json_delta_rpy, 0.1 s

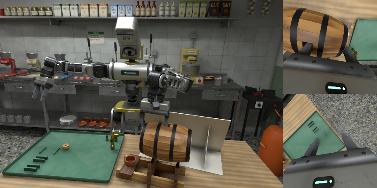R 374 -472 1085, 41 -22 -88, -47 -88 0, 75. L 578 171 1048, -1 -3 -100, -20 -98 3, 88. Base. Camera 1258 176 1403, -95 -8 -29, -9 100 2

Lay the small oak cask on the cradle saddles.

{"left": {"position": {"x": 0.3, "y": -0.3, "z": -2.8}, "rotation": {"roll": 0.1, "pitch": -0.2, "yaw": -0.1}, "grip": 0.71}}
